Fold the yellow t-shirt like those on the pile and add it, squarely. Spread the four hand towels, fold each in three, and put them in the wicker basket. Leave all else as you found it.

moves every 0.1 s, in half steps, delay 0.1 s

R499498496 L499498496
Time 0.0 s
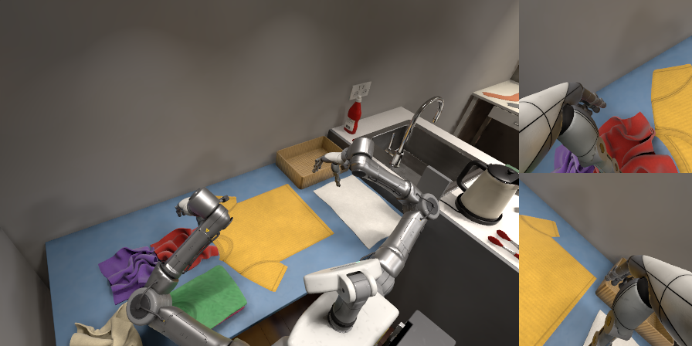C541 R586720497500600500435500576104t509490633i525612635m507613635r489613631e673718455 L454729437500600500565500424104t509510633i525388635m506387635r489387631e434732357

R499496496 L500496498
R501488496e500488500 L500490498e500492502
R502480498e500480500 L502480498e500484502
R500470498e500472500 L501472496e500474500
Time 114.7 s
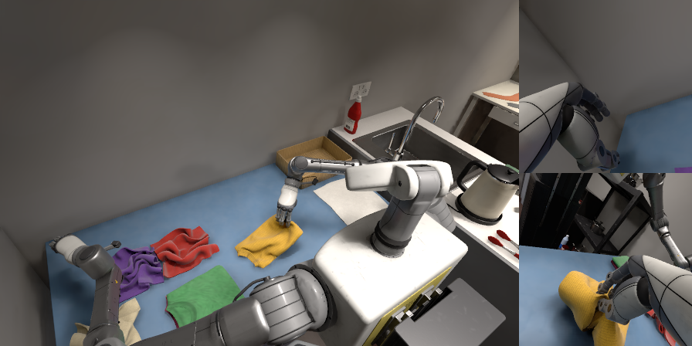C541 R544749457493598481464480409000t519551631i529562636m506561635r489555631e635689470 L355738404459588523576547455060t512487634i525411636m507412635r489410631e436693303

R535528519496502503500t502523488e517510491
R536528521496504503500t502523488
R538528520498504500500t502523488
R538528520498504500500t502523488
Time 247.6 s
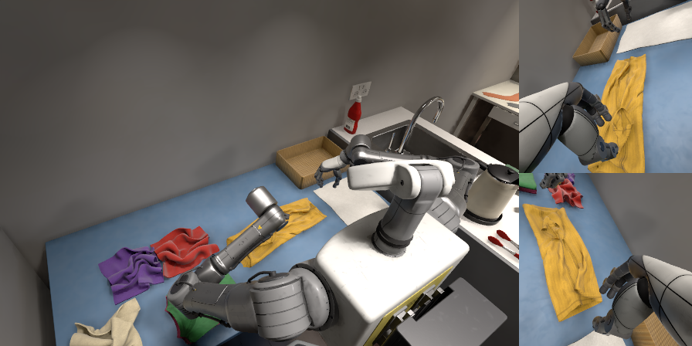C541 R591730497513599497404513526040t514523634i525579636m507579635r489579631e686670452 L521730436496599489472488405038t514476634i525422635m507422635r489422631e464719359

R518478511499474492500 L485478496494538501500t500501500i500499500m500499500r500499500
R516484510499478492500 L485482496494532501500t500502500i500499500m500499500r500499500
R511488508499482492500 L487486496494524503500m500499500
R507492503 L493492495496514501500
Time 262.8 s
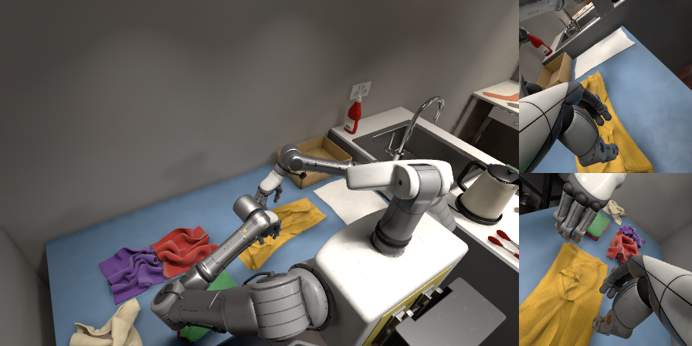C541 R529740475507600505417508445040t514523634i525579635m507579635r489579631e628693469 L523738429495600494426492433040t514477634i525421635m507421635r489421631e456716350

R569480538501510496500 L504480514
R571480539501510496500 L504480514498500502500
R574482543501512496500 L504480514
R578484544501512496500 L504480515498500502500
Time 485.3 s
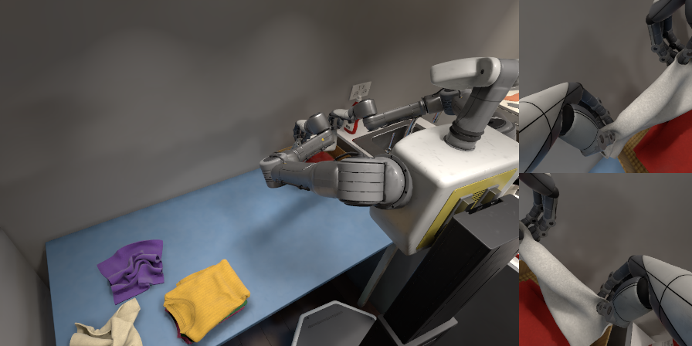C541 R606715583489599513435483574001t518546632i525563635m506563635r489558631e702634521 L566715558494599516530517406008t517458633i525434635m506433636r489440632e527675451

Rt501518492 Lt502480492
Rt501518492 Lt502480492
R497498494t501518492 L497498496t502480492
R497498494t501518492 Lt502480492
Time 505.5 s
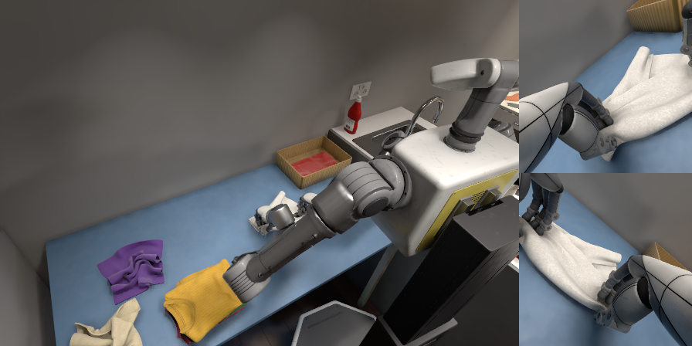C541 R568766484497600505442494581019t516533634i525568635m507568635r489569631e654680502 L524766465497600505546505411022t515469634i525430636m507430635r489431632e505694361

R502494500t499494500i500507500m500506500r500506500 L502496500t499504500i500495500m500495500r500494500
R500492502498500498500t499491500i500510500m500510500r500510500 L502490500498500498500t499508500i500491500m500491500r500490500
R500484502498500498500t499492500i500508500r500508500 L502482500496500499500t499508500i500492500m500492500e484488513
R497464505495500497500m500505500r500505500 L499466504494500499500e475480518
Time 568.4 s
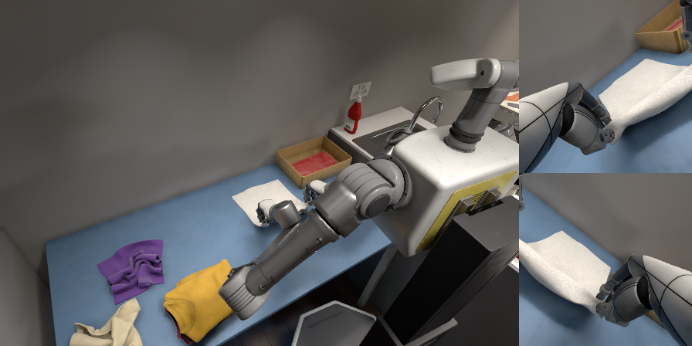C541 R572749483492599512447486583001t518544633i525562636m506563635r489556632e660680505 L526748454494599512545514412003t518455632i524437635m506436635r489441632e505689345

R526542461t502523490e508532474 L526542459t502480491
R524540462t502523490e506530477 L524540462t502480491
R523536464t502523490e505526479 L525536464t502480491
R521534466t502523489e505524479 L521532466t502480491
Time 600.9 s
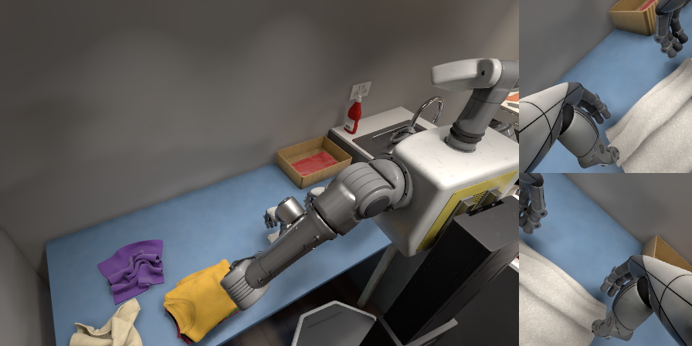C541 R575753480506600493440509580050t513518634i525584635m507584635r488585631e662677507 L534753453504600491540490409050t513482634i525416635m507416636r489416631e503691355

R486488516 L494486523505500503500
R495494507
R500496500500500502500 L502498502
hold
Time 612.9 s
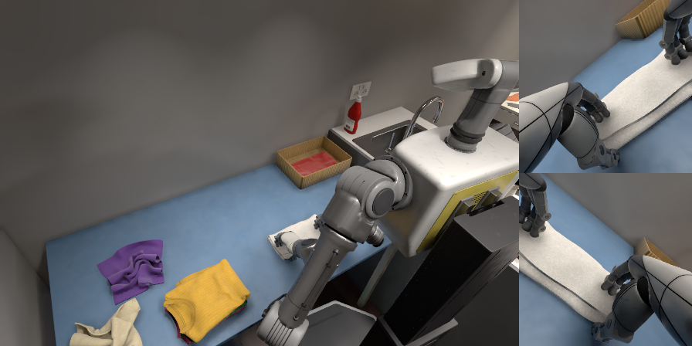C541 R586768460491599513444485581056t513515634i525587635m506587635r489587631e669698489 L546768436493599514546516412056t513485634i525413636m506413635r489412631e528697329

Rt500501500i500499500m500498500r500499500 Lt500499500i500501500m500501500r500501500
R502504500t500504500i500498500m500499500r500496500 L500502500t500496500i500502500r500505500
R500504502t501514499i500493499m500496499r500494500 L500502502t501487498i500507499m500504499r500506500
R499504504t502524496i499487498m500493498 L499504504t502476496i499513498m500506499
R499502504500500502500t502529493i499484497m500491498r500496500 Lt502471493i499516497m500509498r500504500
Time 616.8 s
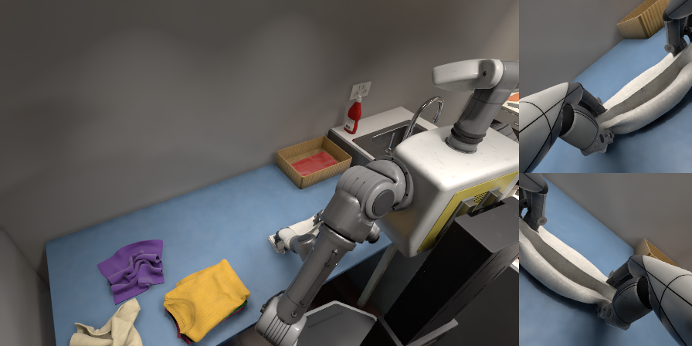C541 R584767465491599513444484581007t517543632i525565635m506567635r489563632e668696490 L544767440493599514545516412005t518455632i525435635m507434634r489437632e526698333

R501476504t502521491 L500476502498500498500t501481492
R499472504498500498500t502522491m500492497 L501472504t501481492
R497470507t502521491e494484515 L499468506498500500500t502480492m499507498r500502500
R497468509t502522491e493482517 L497466509t502480491i497515494
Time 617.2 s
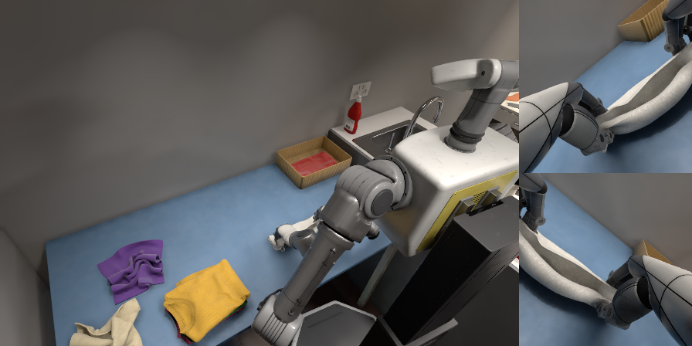C541 R583762466492599511444486582007t518543632i525565635m507567635r489562632e668694493 L543762441494599513546514412005t518455632i525435635m507434635r489437632e524697334

R496466511500498500500t502522491i497485494r500499500 L496466511t502480491i497516494m500508497
R490462516t502522491 L492464515498502500500t502479491m500508497r500502499
R489460520500496500500t502522490i498484494 L491460520t502479491e471492523
R488458526t502522490r500498499 L488458524500504500500t502479491e468492527
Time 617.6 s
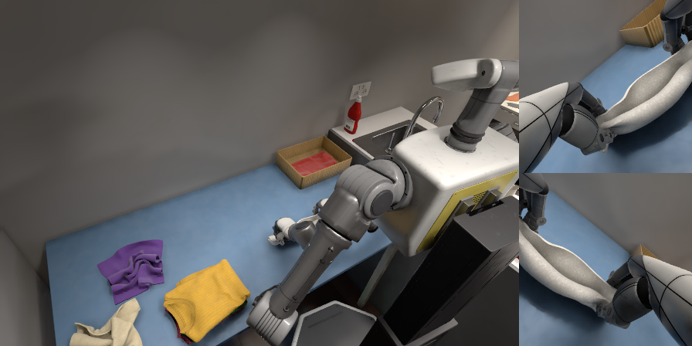C541 R581755468492599511443487581007t518543633i524566635m507567635r489562632e668692496 L541756444494599512545513412005t518455632i524435635m507434635r489439632e521697335

R486458528502496500500t502522490m499491497 L486456527t502479490e470492527
R488462526t502522490 L488462524500502502500t502479490
R491470520500496500500t502522490 L491470518500502502500t502479490
R496482511500498500500t502522490 L495482509t502479491
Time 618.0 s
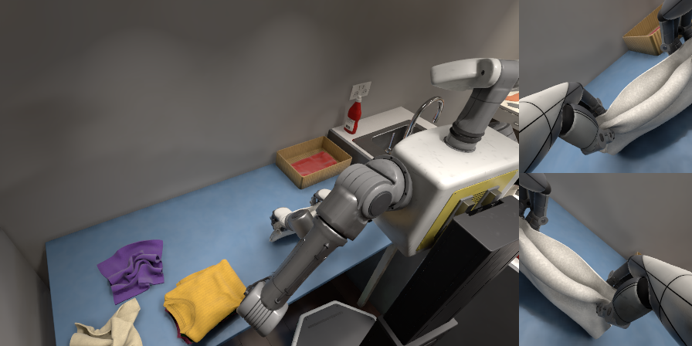C541 R578747474492599511441486580006t518543632i526565635m506567635r489561631e667686500 L538748449494599512543514411004t518455632i524435635m506434635r489439631e515695340

Rt502522490 L500492502t502479491
Rt502522490 Lt502479491
Rt502522490 Lt502479490i498517494
Rt502522490 Lt502479490
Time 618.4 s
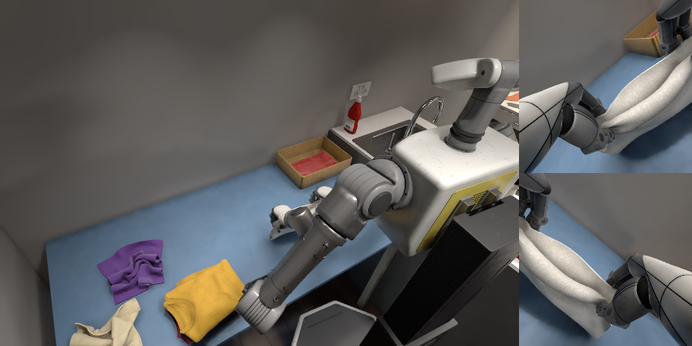C541 R577746475492599511441486579006t518543632i526565635m506566635r489561631e666685502 L538746450494599512542514411005t518455632i524434635m506434635r489439631e514695342

Rt502522490 Lt502479490
Rt502522490 Lt502479490m500508497r500502500
Rt502522490 Lt502479490
Rt502522490 Lt502479490
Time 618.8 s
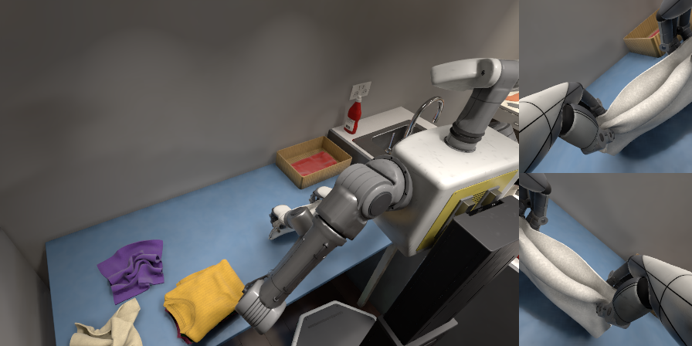C541 R577746475492599511441486579006t518543632i526565635m506566635r489561631e666685502 L538746450494599512542514411004t518455632i524435635m507434635r489439632e514695342

Rt502522490 Lt502478490
Rt502522490 Lt502478490
Rt502522490 Lt502478490
Rt502522490 Lt502478490i499517494
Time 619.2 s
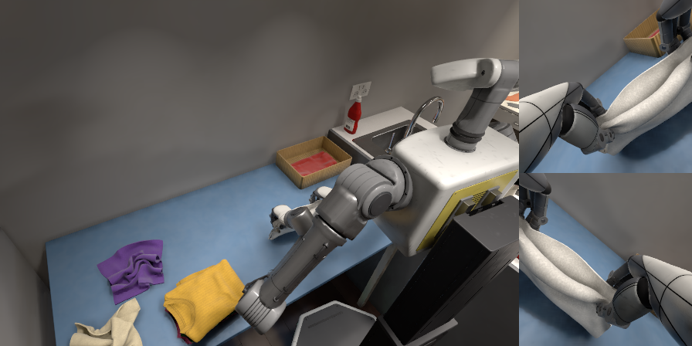C541 R577746475492599511441486579006t518543632i526565635m506566635r489561631e666685502 L538746450494599512542514411004t518455632i524435635m507435635r489440632e514695342

Rt502522490 Lt502478490
Rt502522490 Lt502478490
Rt502522490 Lt502478490i497517494m499508497
Rt502522490 Lt502478490
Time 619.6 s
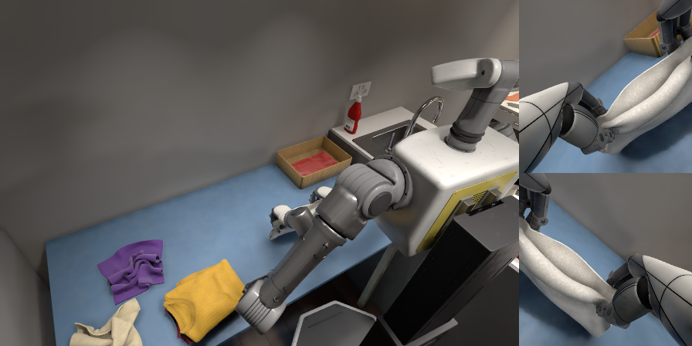C541 R577746475492599511441486579006t518543632i526565635m506566635r489561631e666685502 L538746450493599512543514411004t518455632i526436636m507435635r489440632e514695342

Rt502522490 Lt502478490
Rt502522490 Lt502477490m500509496
Rt502522490 Lt502477489i497517493
Rt502522490 Lt502477489r500502500
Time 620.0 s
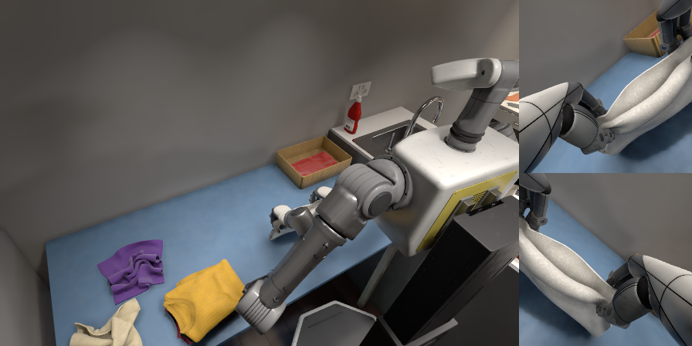C541 R577746475492599511441486579006t518543632i526565635m506566635r489561631e666685502 L538746450494599512543514411004t518455633i525436636m506435635r489440632e514695342

Rt502522490 Lt502477489
Rt502522490 Lt502477489
Rt502522490 Lt502477490
Rt502522490 Lt502477490
R502496502t502522490 L500494502t502477489
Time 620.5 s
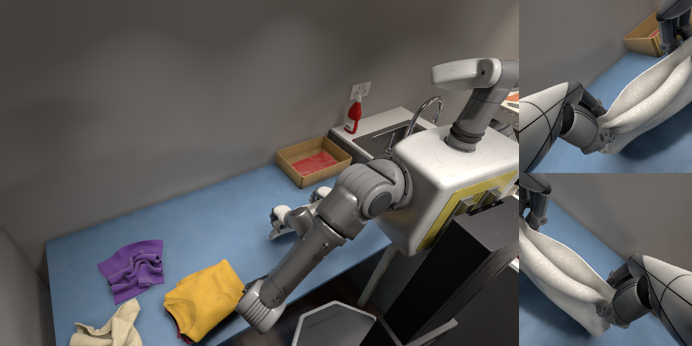C541 R577746475492599511441486579006t518543632i526565635m506566635r489561631e666685502 L538746450494599512542514411004t518455633i524436636m506435635r489441632e514695342

R498488511t502522490e496486513 L498486511t502477489r500501499
R494476523t502522490 L494476523500502500500t502477489
R489466536t502522490i497484494 L490466538t502477489
R491460546500498502500t502522490 L489460548500502500500t502477489
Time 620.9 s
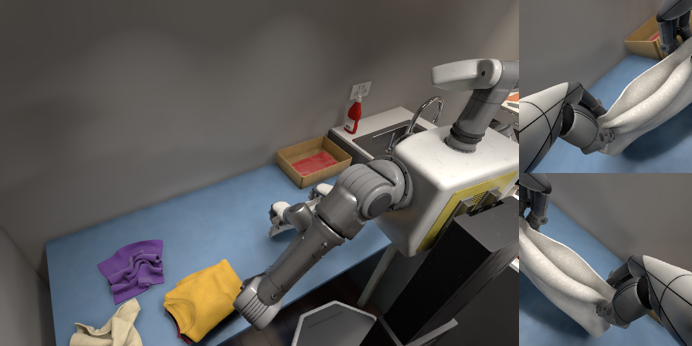C541 R576742480492599511441486579006t518543632i525566635m506566635r489561631e666681505 L536742455494599512542514410004t518455633i524436636m506435635r489441632e511695346

R494460552t502522490e511456531 L492458554500502500500t502477489e473500561
R495460556t502522490e511454533 L494460554500502500500t502477489
R497462555500498500500t502522490e513456528 L497462555500502500500t502477489
R499464557t502522490e518458527 L499464559t502477489
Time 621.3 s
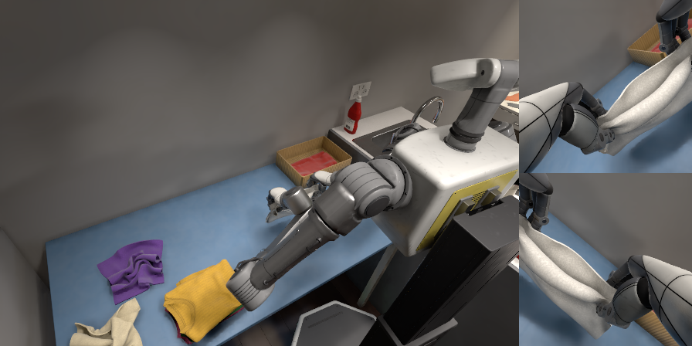C541 R574735490492599511440486579006t518543633i525566635m506566635r489561631e668674510 L534735465494599512540514410004t518455633i524436636m506435635r489441632e507695356

R501466561500498502500t502522490e522456527 L502464562502502500500t502477490
R506468566t502522490e526456524 L504466566502502500500t502477490
R512466573t502522490e532454523 L509466571t502477489
R516466576502498502500t502522490e538452522 L516464574500502502500t502477489
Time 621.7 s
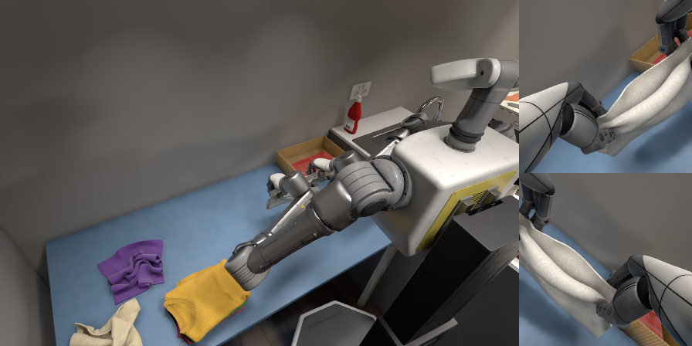C541 R574728503491599511439486578006t518543633i525566635m506566635r489561631e672665515 L534728479495599513539514409004t518455633i524436636m506435635r489441632e505696370

R521468580t502522490 L523466579t502477489
R525468581t502522490 L525468581502502502500t502477489
R529472582500498500500t502522490 L527472583t502477489
R529476582502496502500t502522490e542456512 L529476582502502500500t502477489
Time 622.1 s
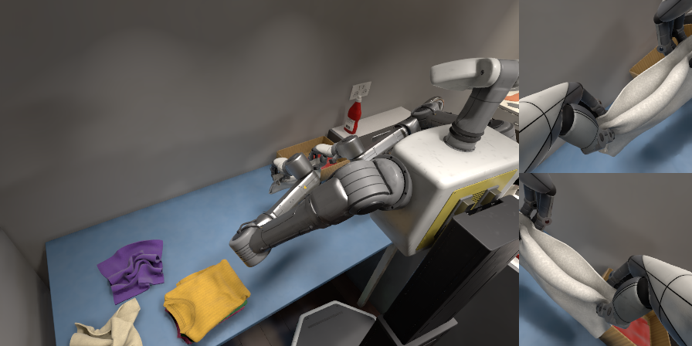C541 R578722521491599511438485577006t518543632i525566635m506566635r489561631e681656519 L538722496494599513538514409004t518455633i524436636m506435635r489441632e507697389

R529482582t502522490e540462508 L531482580502502500500t502477489
R531488580t502522490e537470504 L531488578502504502500t502477489
R535494580500498502500t502522490e535472503 L533494578t502477489
R537496579t502522490 L537498579504504499500t502477489
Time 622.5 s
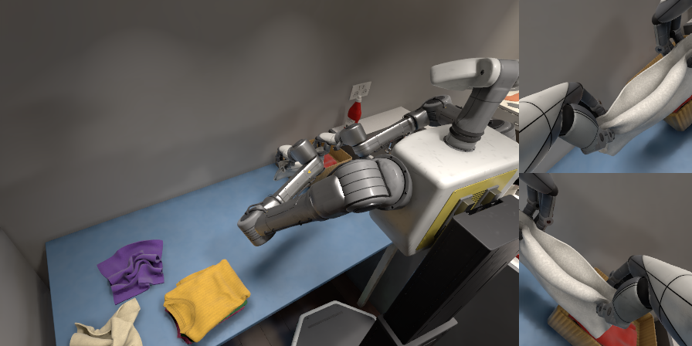C541 R584719538490599512437484576006t518544632i525566635m506566635r489561631e689648521 L544719514494599514536515408004t518455633i524436636m506435635r489441632e512697408

R543498582502498502500t502522490 L543498580504504499500t502477489e534486576
R547498582t502522490 L545498582502504502500t502477489
R550498583502498502500t502522490 L547496582502504502500t502477489
R548498584t502522490 L549498581504504499500t502477490
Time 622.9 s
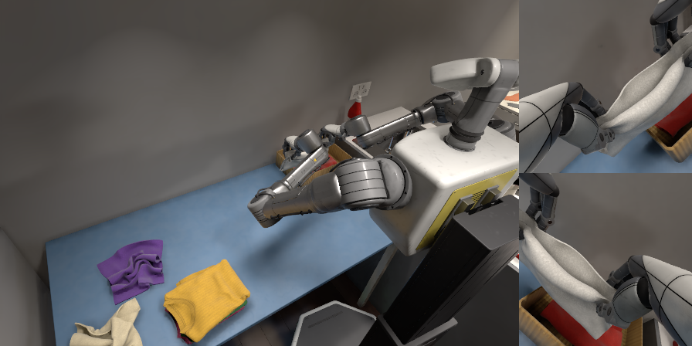C541 R593719556489599512436483575006t518544632i524566635m506566635r489561631e697643521 L553719532494599514534515407004t518455633i524435636m506435635r489441631e519694424

R547498580500498500500t502522490 L547498578504504499500t502477490
R542496574502498500500t502522490e508484501 L540498573502504500500t502477489i498518493
R535496569502498502500t502522490e497486505 L533498568502504500500t502477489
R526496563t502522490e489490506 L526498563t502477489
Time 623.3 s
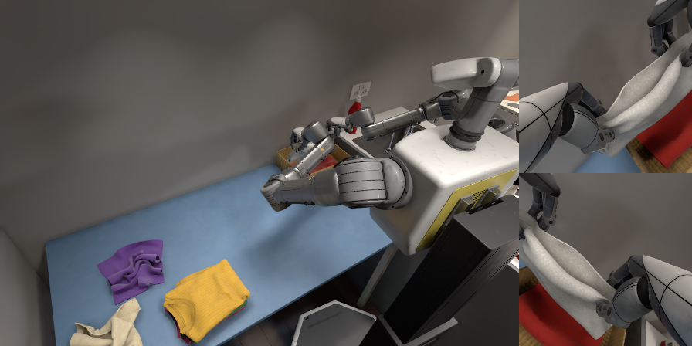C541 R602720573489599513435483574006t518544632i524566635m506566635r489561631e702639520 L563719549495599515531516406004t518455633i524435636m506435635r489441631e530690439

R517498554t502522490 L517500554504502501500t502477489
R509502545t502522490 L507504545t502477489
R504510540t502522490 L502512540t502477489
R500522538t502522490 L500524536t502477489
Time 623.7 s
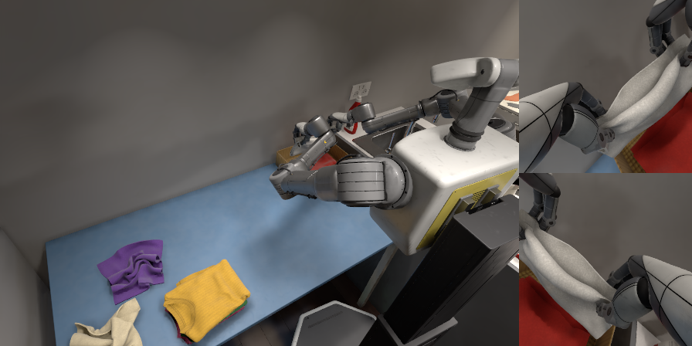C541 R606720585488598512435483574006t518544632i524566635m506566635r489561631e700638521 L566720561494599516530517406004t518455633i524435636m506435635r489441631e537685448

R497536535t502522490 L497538535t502477489
R497546533t502522490 L495546533t502477489
R496550529t502522490 L493552530t502477489e532486521
R494548523t502522490 L492552524t502477489
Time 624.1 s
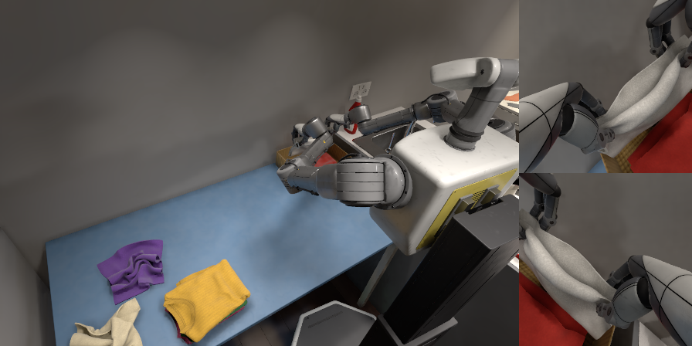C541 R605729594488599512435483574006t518544632i524566635m506566635r489561631e693643522 L566728569494599516530517406004t518455633i524435636m506435635r489441631e544682453

R492540515t502522490 L490542514t502477489
R493528507t502522490 L493530505t502477489
R496510501t502522490 L494514499t502477489
Rt502522490 Lt502477489
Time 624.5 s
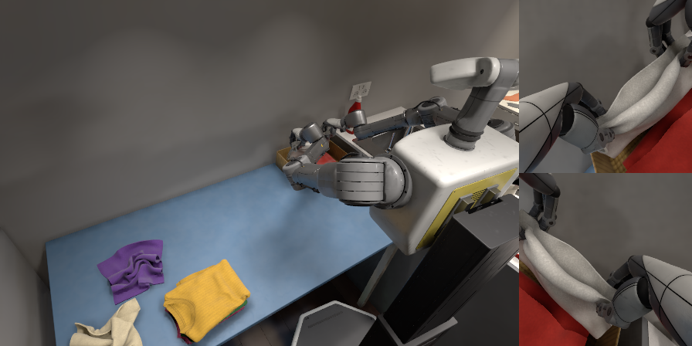C541 R604737597488598512435483574006t518544632i524566635m506566635r489561631e687650521 L565737573494599516530517406004t518455633i524435636m506435635r489441631e549681456

Rt502522490 Lt502477489
Rt502522490 Lt502477489
Rt502522490 Lt502477489
Rt502522490 Lt502477489
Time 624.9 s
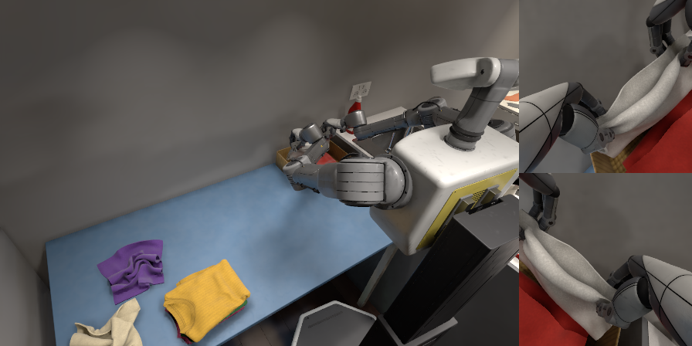C541 R604737597488598513435482574006t518544632i524566635m506566635r489561631e686651520 L564737573494598517530517406004t518455633i524435636m506435635r489441631e549681456

R497498494t502522490 L497498494t502477489
R497496492t502522490 Lt502477489
Rt502522490 Lt502477489
Rt502522490 Lt502477489
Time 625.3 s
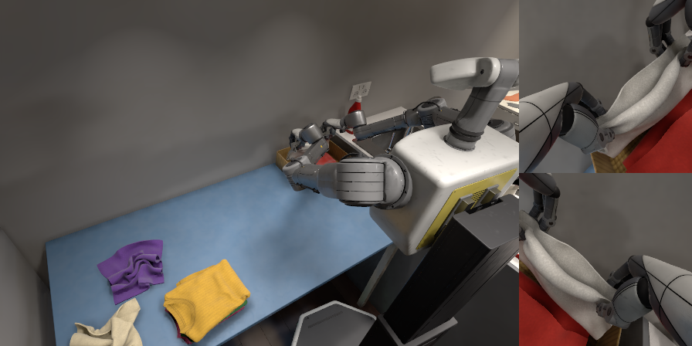C541 R604737597488598513435482574006t518544632i524566635m506566635r489561631e687651520 L564737573494598517530517406004t518455633i524435636m506435635r489441631e549681455

Rt502522490 Lt502477489
Rt502522490 Lt502477489
R499498496t502522490 Lt502477489
Rt502522490 Lt502477489
R498500498t502522490 L497498496t502477489
R494504503t502522490 L494504501t502477489
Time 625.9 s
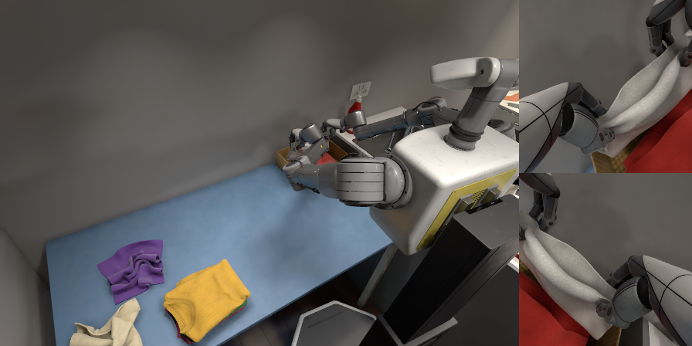C541 R604737597488598513435482574006t518544632i524566635m506566635r489561631e686651520 L564737573494598517530517406004t518455633i524435636m506435635r489441631e549681455

R491510509t502522490 L493510505t502477489
R488516514t502522490 L491516507t502477489
R488520514t502522490 L491520507500500498500t502477490
R493522507502500498500t502522490 L492522503t502477489
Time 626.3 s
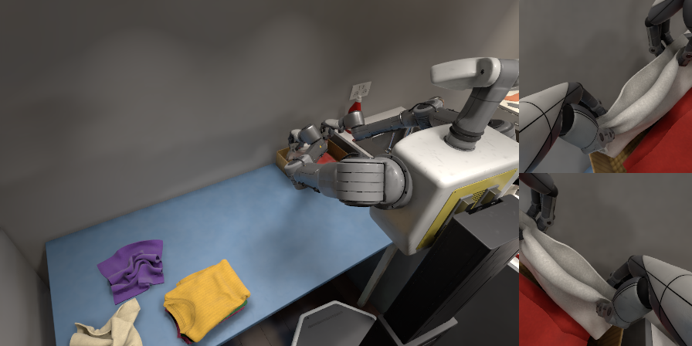C541 R602740600488598513435482574006t518544632i524566635m506566635r489561631e681653520 L563739574494599516530517406004t518455633i524435636m506435635r489441631e551680457

R498522498t502522490 L500522498t502477489
R504524489500500498500t502522490 L504522489t502477489
R507524483498500498500t502522490 L507522483498500500500t502477489
R509522478498500498500t502522490 L509522478t502477489
